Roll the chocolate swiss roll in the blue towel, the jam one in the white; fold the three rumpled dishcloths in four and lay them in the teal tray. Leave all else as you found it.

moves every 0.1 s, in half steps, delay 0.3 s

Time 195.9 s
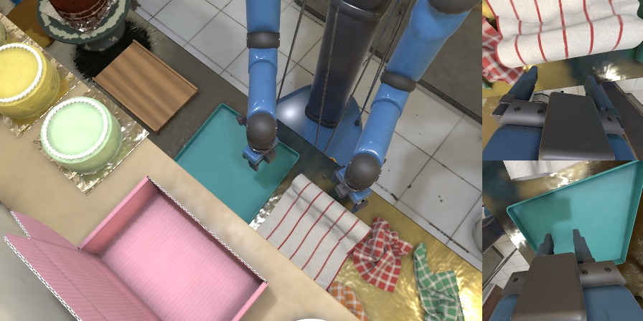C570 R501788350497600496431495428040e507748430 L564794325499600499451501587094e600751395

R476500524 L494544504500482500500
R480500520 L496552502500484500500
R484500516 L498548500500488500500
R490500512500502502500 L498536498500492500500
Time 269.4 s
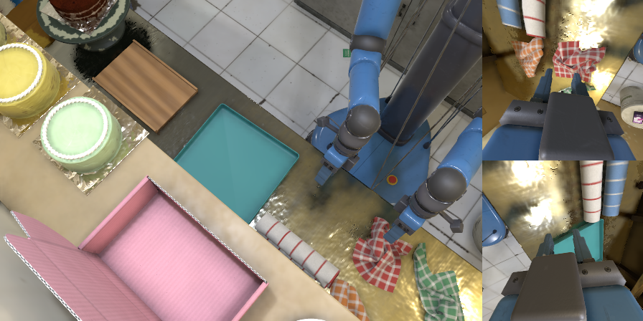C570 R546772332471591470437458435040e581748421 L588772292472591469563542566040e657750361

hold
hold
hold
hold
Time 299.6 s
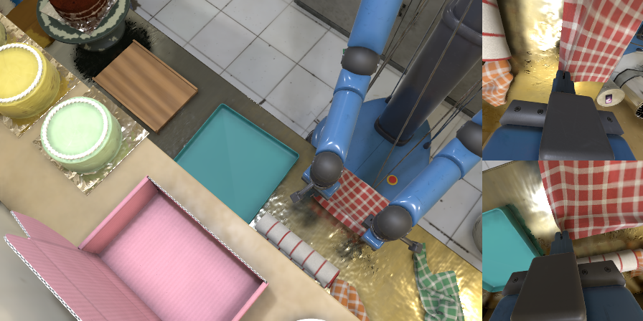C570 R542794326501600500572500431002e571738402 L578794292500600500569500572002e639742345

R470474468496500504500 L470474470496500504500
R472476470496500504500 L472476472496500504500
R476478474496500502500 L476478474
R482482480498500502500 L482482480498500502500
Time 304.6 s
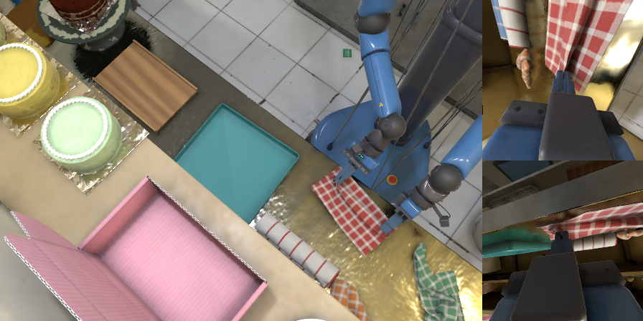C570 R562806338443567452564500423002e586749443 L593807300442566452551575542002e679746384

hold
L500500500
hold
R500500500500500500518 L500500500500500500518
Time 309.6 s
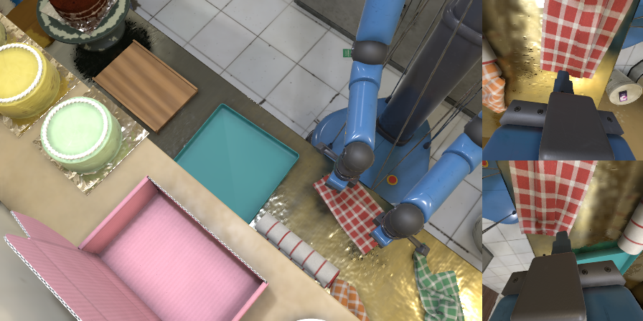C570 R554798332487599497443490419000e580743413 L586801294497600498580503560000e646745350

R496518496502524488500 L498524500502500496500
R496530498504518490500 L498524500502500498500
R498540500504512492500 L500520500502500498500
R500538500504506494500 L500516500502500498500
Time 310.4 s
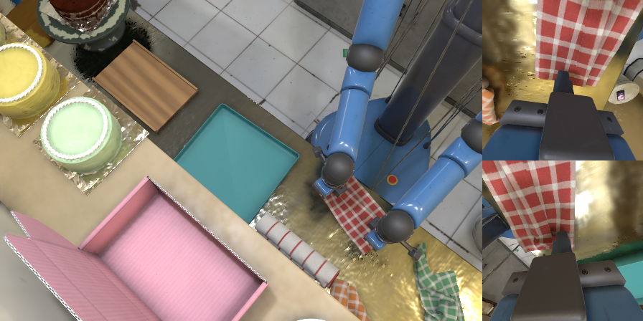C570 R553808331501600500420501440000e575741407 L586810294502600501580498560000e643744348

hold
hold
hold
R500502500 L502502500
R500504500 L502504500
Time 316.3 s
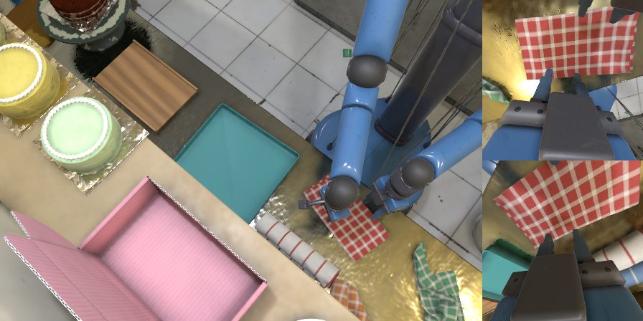C570 R552801313500600501534501406040e572731390 L582801314470593480465509593040e666748369

R514502482500480500500 L484504516504480510500
R508502488500486500500 L488502510504486506500
R504500494498492500500 L494500506
L498500502500498502500
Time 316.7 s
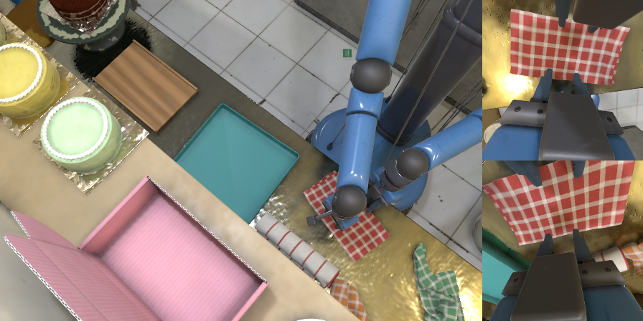C570 R556801308500600501553501416040e573727384 L578801319466591477447501585040e669748370

hold
hold
R500508500 L500504500
R500516498 L500512498500502500500
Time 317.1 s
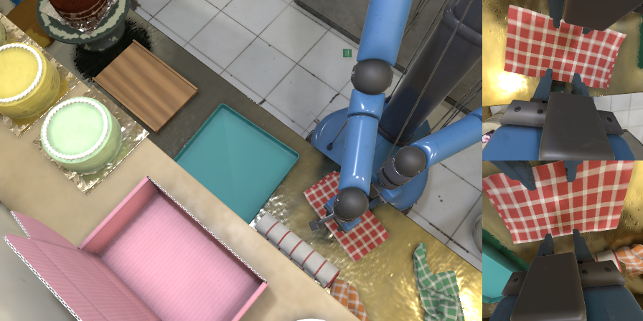C570 R557802306500600500558500418040e573725383 L577802320465591477442499582040e669748370

R498522498 L500520498
R498526498500502500500 L500524498
R498526498 L498522498500502500500
R500522498500502500500 L500520498
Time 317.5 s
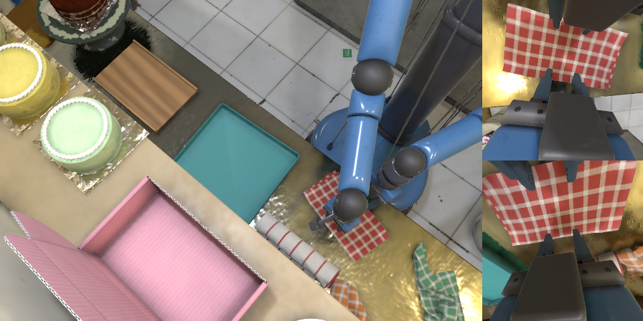C570 R557804306500600500558500418040e573725382 L577804320465591477443499582040e669748370

R500516498 L500516498
R500512500 L500512500
hold
hold
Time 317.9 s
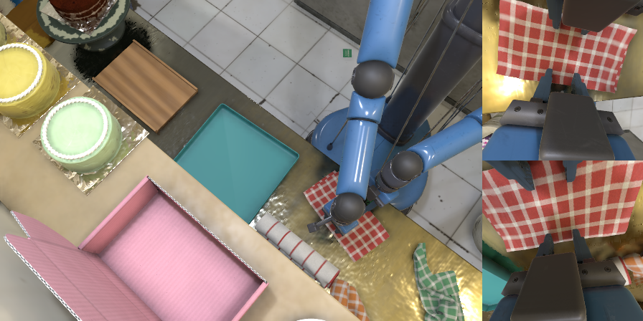C570 R557809306500600501556501417040e572721378 L577809320465591477444499583040e668748370

hold
L502500500
R500500500
R500502500 L500500500
R500504500 L498502500
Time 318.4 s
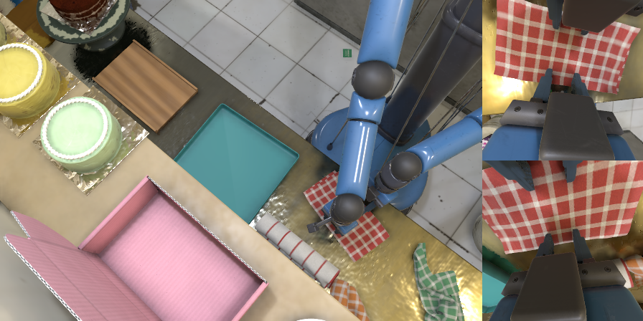C570 R557811306500600501556501417040e572720377 L577810319464591477444499583040e668748370

R500506500 L498504498
R500506500500500500480 L498502498500500500490
R500504500 L500502500500500500490
R500504502 L500504500500500500490
L500504500500500500490
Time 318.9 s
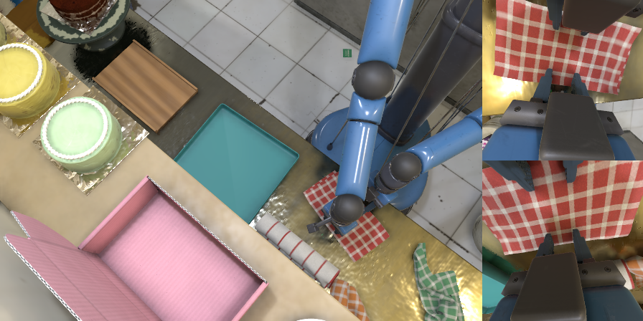C570 R557812306500600501556501417040e572719376 L577810319464591477444499583040e668748370

L500504500500500498490
R500506502
R500506502500500500497
hold
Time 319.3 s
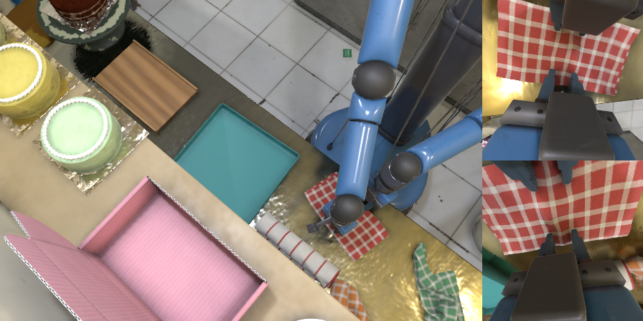C570 R557812306500600500556500417028e572719376 L576810319464590477444499583030e668748370

R500506502 L498506498
R500506502502500500500
L500504500
hold
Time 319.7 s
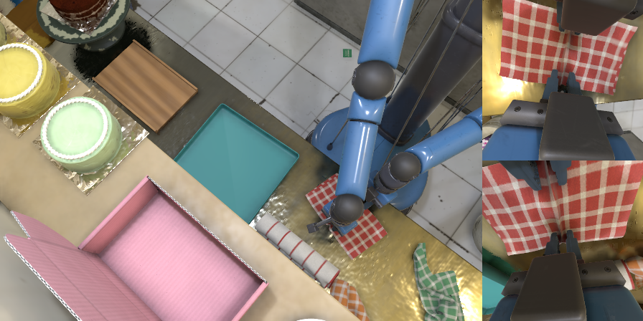C570 R557812306500600500556500417018e572719376 L576810319465591477444499583020e667748369

R500508502500500500503 L500506500
hold
hold
R500506502
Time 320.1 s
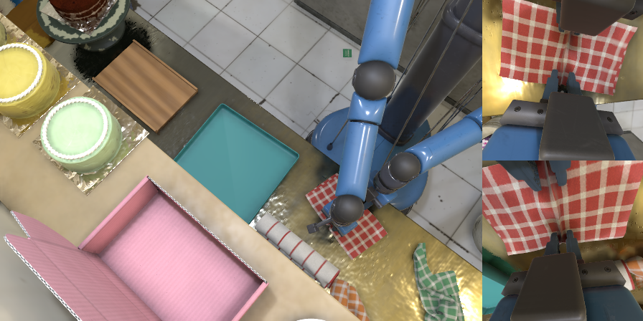C570 R557812306500600500556501417018e572718375 L576810319465591477444499583020e667748369

R500506502502500500497
hold
hold
R500508502500500500509
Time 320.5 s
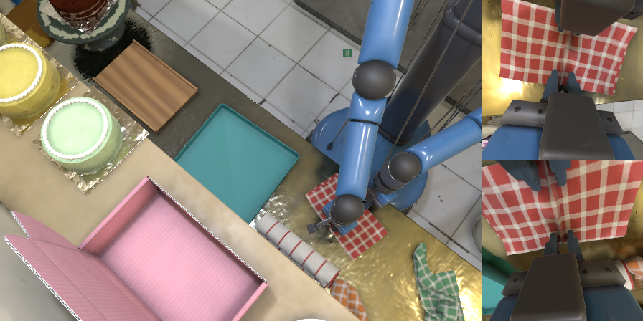C570 R557812306500600500556500417021e572718376 L576810319465591477444500583020e667748369

hold
hold
R498506504
hold
R500508502 L500508500
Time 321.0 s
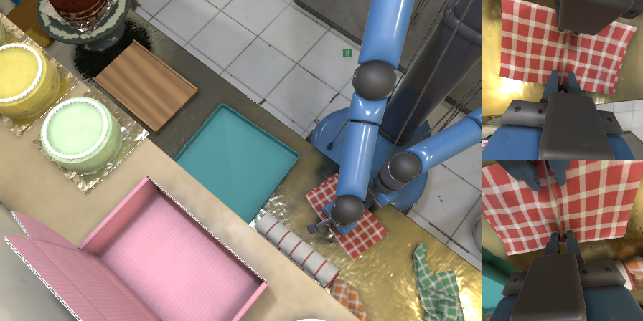C570 R557812305500600500556500417018e571717375 L576810319465591477444500583020e667748369

L500506500
hold
hold
R500506504
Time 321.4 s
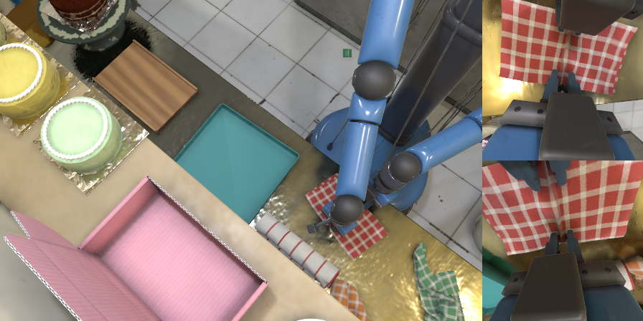C570 R557812306500600500556500417020e571718375 L576810319465591477444499583020e667748369

hold
hold
R500508502
hold
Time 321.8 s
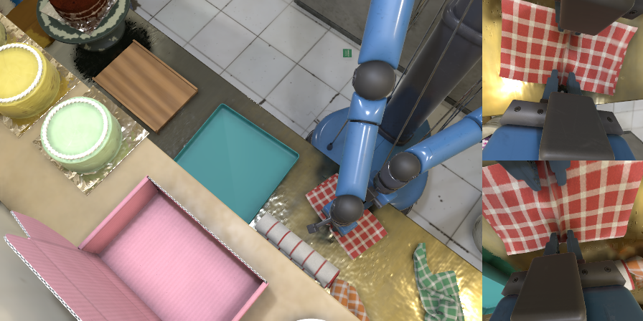C570 R557812306500600500556500417020e572718375 L576810319465591477444500583020e667748369

hold
hold
L500508498
R500506504
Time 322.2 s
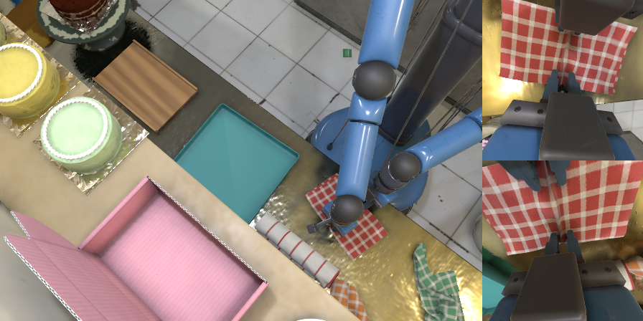C570 R557812306500600500556500417020e571717375 L576810319465591477444500583020e667748369

L500506500
hold
R500508502
hold
hold
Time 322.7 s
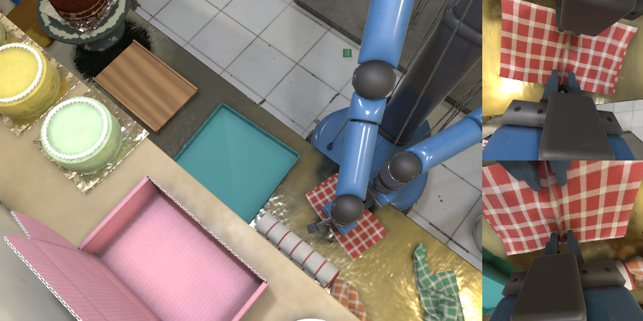C570 R557812306500600500556500417020e572718376 L576810319465591477444499583020e667748369

hold
R500506502
hold
hold
R500508502
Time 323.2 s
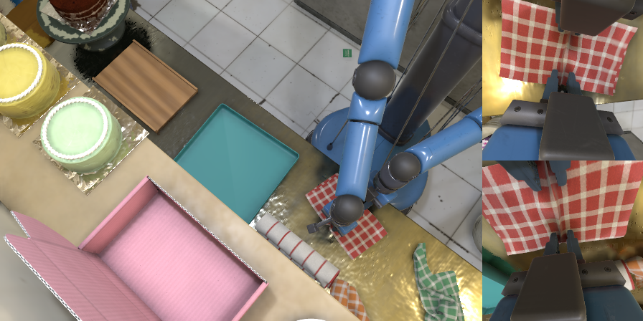C570 R557812306500600500556500417020e571718375 L576810319465591477444500583020e667748369

hold
hold
R500506502 L500508498
R500506502500500500490 L500508498502500500490
R500508502500500500490 L500506500502500500490
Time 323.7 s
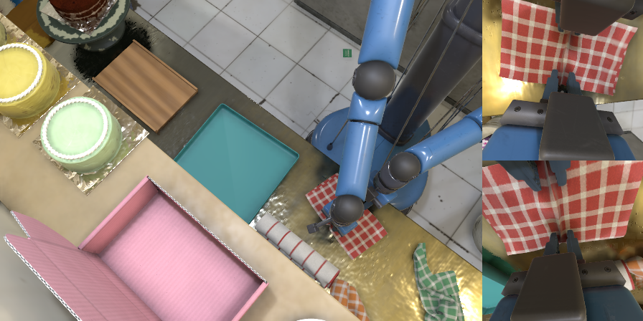C570 R557812306500600500556500417020e571718375 L576810319465591477444500583020e667748369

R500508502502500500490 L500506500500500500490
hold
R500506502500500500492 L500508498500500500495
R500506504500500500495 L500508498500500500495
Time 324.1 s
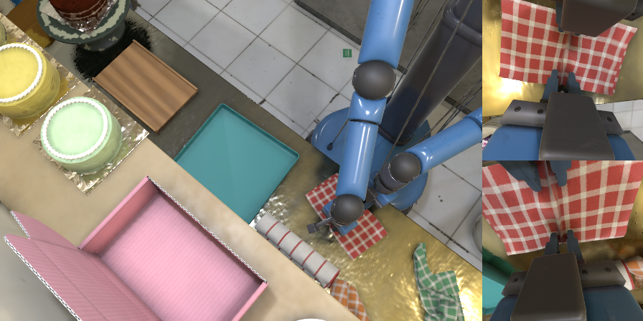C570 R557812306500600500556500417020e572718376 L576810319465591477444499583020e667748369

R498508504 L502506500
hold
hold
hold
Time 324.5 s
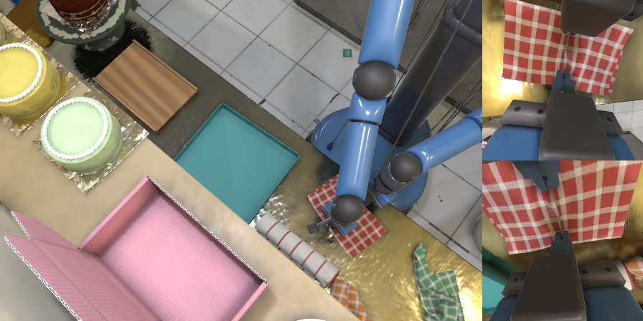C570 R557812306500600500556500417002e572718376 L576810319464590477444499583003e667748369

L500508500
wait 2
R500506502
hold
L502506500
R500508502
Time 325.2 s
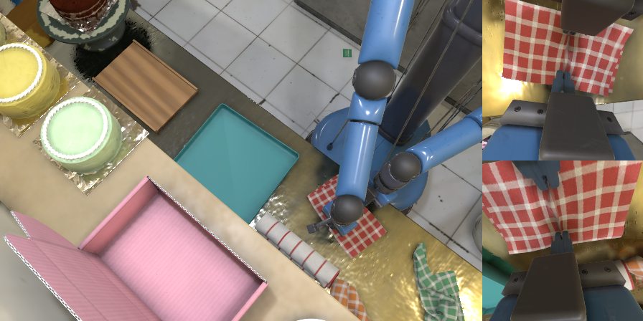C570 R557812306500600500557500417002e571718375 L576810319464590476444499583003e667748369

L500508500
hold
hold
R498506502
hold
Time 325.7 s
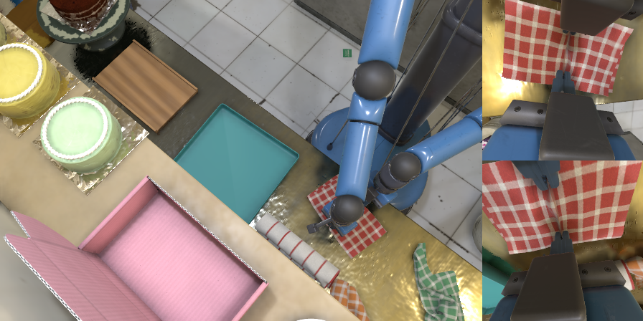C570 R557812306500600500556500417002e571718375 L576810319464590476444499583003e667748369

R500508502
L502506500
hold
R500506502 L500508500
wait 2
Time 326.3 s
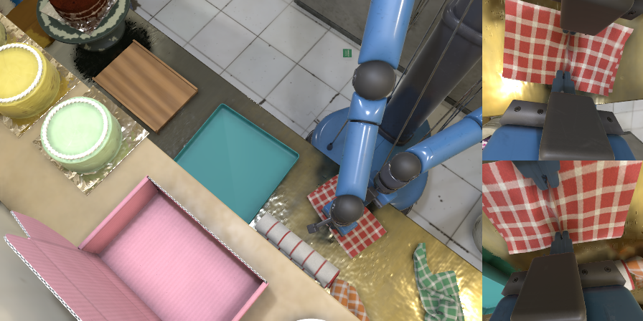C570 R557812306500600500556500417002e571717375 L576810319464590476444499583003e668748370

hold
R500508502
hold
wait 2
R500506502
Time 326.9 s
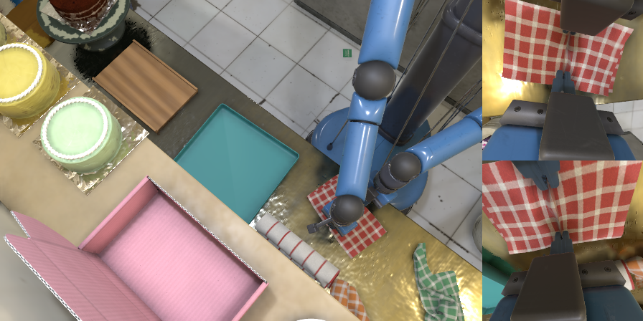C570 R557812306500600500556500417002e572718375 L576810319464590476444499583003e667748369

hold
hold
hold
R500508502
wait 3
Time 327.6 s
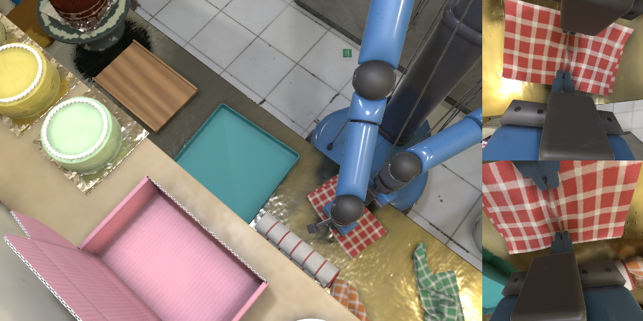C570 R557812306500600500556500417002e572718375 L576810319464590476444499583003e667748369

R500506502
hold
hold
hold
R500508502
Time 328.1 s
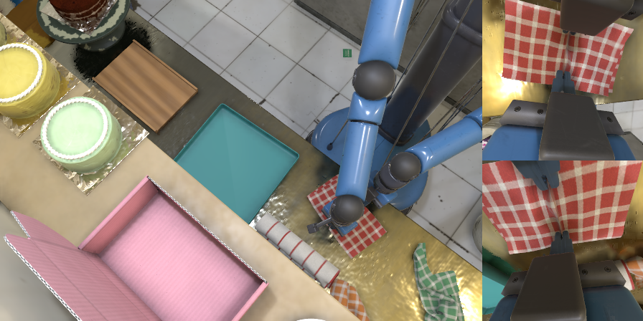C570 R557812306500600500556500417002e572718375 L576810319464590476444499583003e667748369

hold
hold
hold
R500506502
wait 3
